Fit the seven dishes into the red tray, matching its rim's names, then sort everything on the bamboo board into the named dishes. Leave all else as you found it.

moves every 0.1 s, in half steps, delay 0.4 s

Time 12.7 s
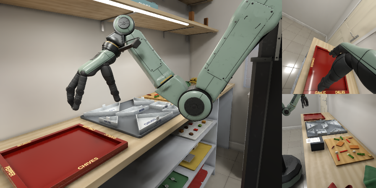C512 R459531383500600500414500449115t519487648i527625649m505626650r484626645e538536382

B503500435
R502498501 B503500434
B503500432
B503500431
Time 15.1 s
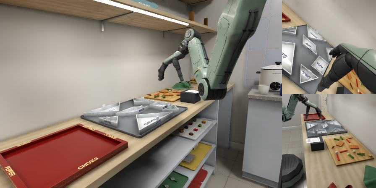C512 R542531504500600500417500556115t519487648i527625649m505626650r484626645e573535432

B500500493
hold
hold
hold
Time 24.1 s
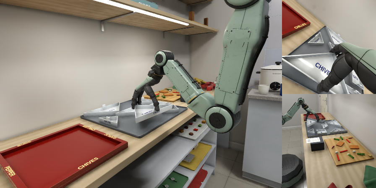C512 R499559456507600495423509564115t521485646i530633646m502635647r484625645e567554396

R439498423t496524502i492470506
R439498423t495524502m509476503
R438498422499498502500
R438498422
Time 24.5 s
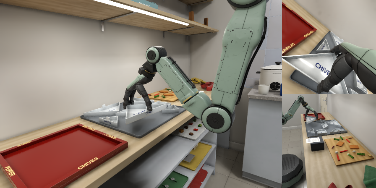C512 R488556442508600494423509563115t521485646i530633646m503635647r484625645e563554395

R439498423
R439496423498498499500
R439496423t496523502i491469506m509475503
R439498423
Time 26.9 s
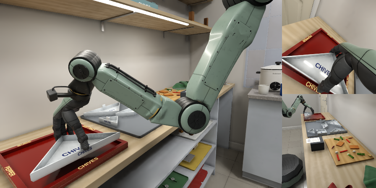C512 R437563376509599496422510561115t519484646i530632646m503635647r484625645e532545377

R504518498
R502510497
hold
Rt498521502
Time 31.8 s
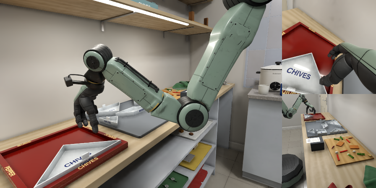C512 R445558401508599493437510577086t520504649i531608650m508609650r487548580e534546384

R537500614500528500500t500509500i500489500m500489500
R538500613503530500500t500509500i500489500m500489500
R540498614503530500500t500509500i500490500m501490500
R538498615503530500500t500510500i500495500m501495500
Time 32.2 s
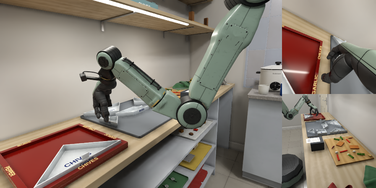C512 R454558426506599491455510589059t520517649i531594650m508595650r487548580e537547392

R537500614503530500500t500503500i500497500m500497500
R537500614502528501500t500504500
R537500614502528501500t500503499i500497500m500497500
R537498614503530500500t500501500i500499500m500499500
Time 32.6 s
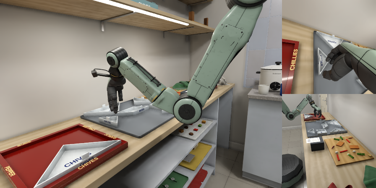C512 R462558451504599490476511596035t520528649i531581650m508581650r487548580e538546401

R538498613503530500500t500501500
R538498613502528501500i500501500
R537500614502528501500
R537500614503530500500
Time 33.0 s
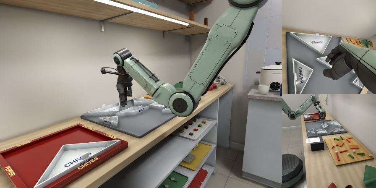C512 R471558476501599489498511599027t520533649i531578650m508579650r487548580e536544411

R537498614503530500500
R537498614503528500500
R537498614503528500500
R536498611502528501500
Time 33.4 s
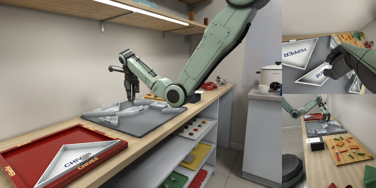C512 R479558502498599489520511597027t520533649i531579650m508579650r487548580e534538424

R534498605503528502500
R531498598504526501500
R528500586503522500500
R522502572503518500500
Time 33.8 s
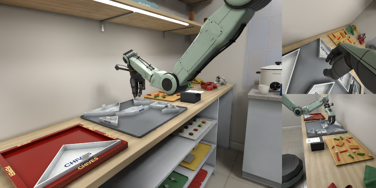C512 R488558527496599489541511590027t520533649i531579650m508579650r487548580e532528439

R518506564503516500500
R513514551504512501500
R507528532503508502500
R502530514502504501500
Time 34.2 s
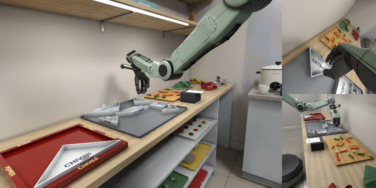C512 R495558547494599490557511581027t520533649i531579650m508579650r487548580e531514454

hold
hold
hold
R498502499
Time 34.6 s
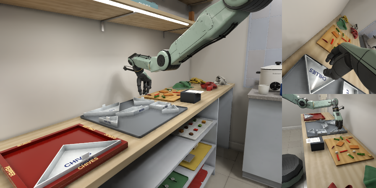C512 R498563557493599491564511576027t520533649i531579650m508579650r487548580e530503462

R498514499
R498526499
R498530499
R500530500
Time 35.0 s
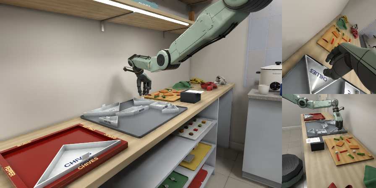C512 R497563557493599492564511576027t520533649i531579650m508579650r487548580e530503462

R500528500
R500524500
R500514500
hold
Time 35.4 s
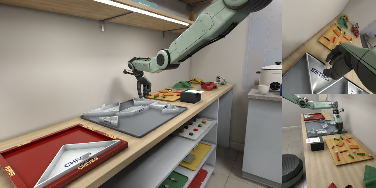C512 R497569557493599492564511576027t520533649i531579650m508579650r487548580e530502462

hold
Rt500502500i500498500m500499500
Rt500505500i500495500m500496500
hold
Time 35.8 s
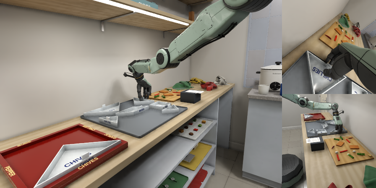C512 R497573557493599492564510576027t520533649i531579650m508579649r487548580e530501463

Rt499505500i500495500m500496501
Rt499505500i500499500m500496501
Rm500495500
Rt500505500m500495500
Rt500505500m500494500
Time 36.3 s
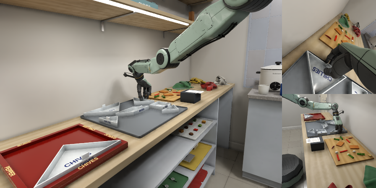C512 R497573557493599492564510576019t520537649i531576650m508575649r487548580e530501463

Rt500505500m500495500
Rt500501499i500498499m500499499
Rt501508497i499495498m500496497r500501498
Rt502516494i499491497m499492495r500500496
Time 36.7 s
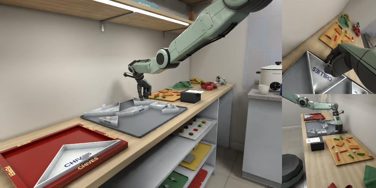C512 R497573557493599492564510576012t519542649i531575650m508570650r487548580e530501463

Rt502520493i498489497m499490495
R497500498m499490495r500500496
Rt502516494m499489495r500500497
Rr500500497
Rr500500497
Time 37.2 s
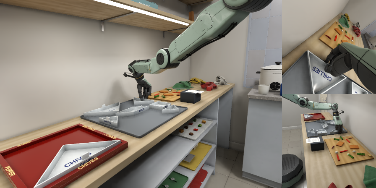C512 R497573557493599492564510576007t520546648i531575650m508569650r487549578e530501463

R498496496r500501497
R498474496
R498450496t501515494r500501497
R498434499
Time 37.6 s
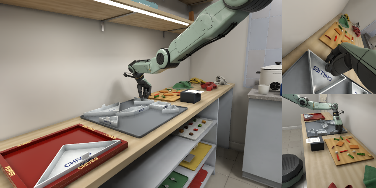C512 R497573557493599493564510576005t520548648i530574650m508569650r487548573e530501463

R498432496500496500500
R486442485500482500500t501517494r499502499
R470462469498468499500
R456482452498454499500
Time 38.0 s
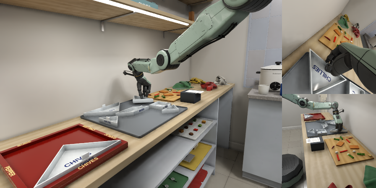C512 R497568557493599493564510576004t520547648i530571649m507568649r487549570e530503462

R446492442500444500500
R441498438500440500500
R441500438499438502500
R441500438499438502500
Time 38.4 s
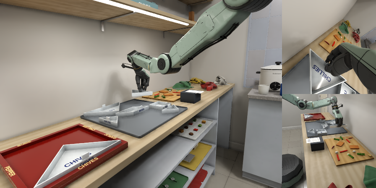C512 R494556553494600492553510584004t520547648i530571649m507568649r486551568e530508458

R442500440499440502500t500517494r500500499
R441498438499440502500
R443500438497438500500
R443498438499438502500
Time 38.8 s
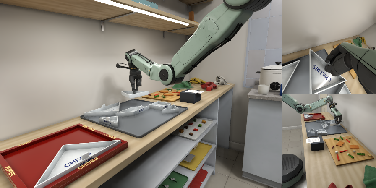C512 R483556542499600491517509598004t520547648i530571649m507568649r486552568e531520448

R445500436499440502500
R446498435499440502500
R448498431497438500500
R451500431497438500500
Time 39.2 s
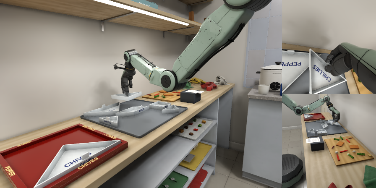C512 R469556526504600491465510593004t520547648i530571649m507568649r486552567e532526442

R452500429499440502500t499517494
R453500428497440500500
R456498427497440500500
R459498427497440500500
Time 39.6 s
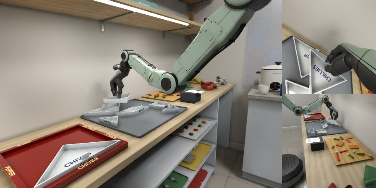C512 R457556511508600494426510567004t520547648i530571649m507568649r486552567e531528438

R461500423497438500500
R462498422497438500500
R463498420497440500500
R466498420497440500500
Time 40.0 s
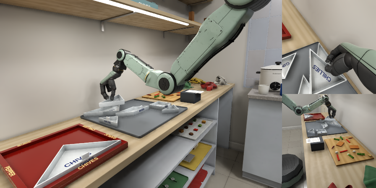C512 R447556496510600499404510526004t520547648i530571649m507568649r486552567e528527436

R467498418497440500500
R470498418497440500500
R472500414498438499500
R472498414498438499500
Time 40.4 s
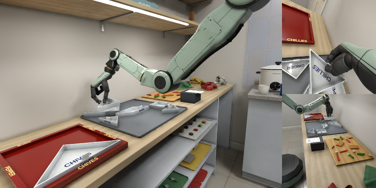C512 R438556478509600503403509479004t520547648i530571649m507568649r486552567e522525434

R474496413497440498500
R475498414498440499500t498517493
R475498414498440499500
R475498414498440499500
